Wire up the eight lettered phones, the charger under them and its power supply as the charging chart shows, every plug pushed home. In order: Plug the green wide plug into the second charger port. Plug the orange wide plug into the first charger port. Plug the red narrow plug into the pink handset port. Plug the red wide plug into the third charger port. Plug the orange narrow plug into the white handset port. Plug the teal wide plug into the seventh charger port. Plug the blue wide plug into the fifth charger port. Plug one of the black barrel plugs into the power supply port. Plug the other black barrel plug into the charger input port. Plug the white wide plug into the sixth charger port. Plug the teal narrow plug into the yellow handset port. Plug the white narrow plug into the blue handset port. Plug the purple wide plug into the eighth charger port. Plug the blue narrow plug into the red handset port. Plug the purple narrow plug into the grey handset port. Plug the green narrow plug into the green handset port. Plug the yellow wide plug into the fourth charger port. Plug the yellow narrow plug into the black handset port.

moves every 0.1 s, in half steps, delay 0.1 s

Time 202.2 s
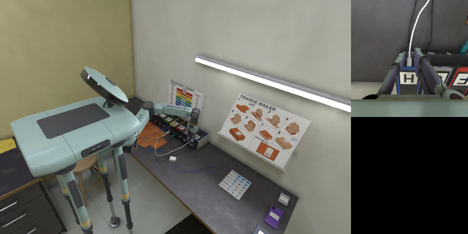C533 R551733531500600500427500568023e462679548

R497460490500502500500
R502464482500504500493
R504486459498508499500
R508506431500512500500e522496493
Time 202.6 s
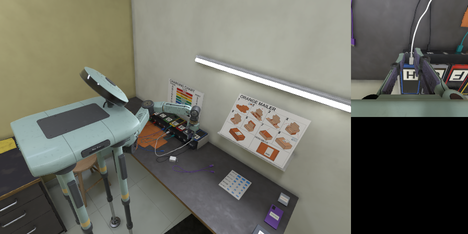C533 R551727526500600500429500570017e463676547

R512518409500516500500e534498489
R518526394500518500500e549502484
R523530389500520500500
R535532393500520500500
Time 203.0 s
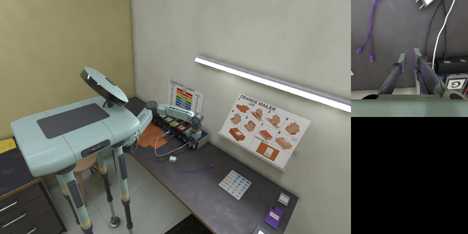C533 R554732504500600500439500579016e474677544

R549534401498520499500
R559532413498518499500e582514456
R562528429500516500500e575508453
R553524447500514500500
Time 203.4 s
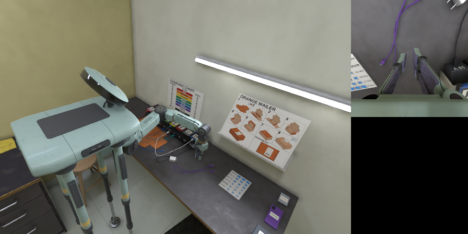C533 R567739484499600500451499587016e492680534

R539518463498510499500
R528512476499506497500
R518506485501504498500
R510504491
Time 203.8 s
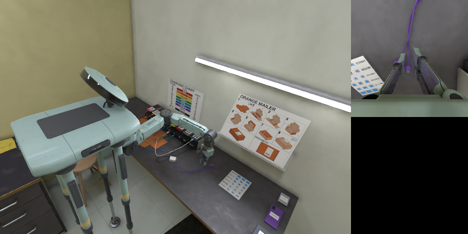C533 R573742478500600500456500590016e499683529

R506502496
R503500497498502499500
R503500499
hold
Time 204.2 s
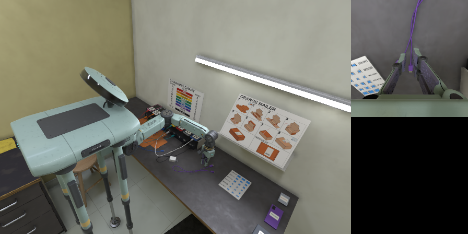C533 R574742477500600499457500590016e500683528

hold
hold
R501512503
R506528507
R507540509e502514501
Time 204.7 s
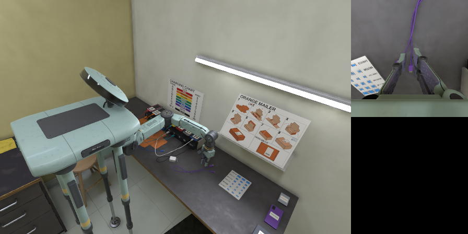C533 R574744478500600499457500590016e500685529

R507546509
R505542508
R502534505
R501526503503500499500
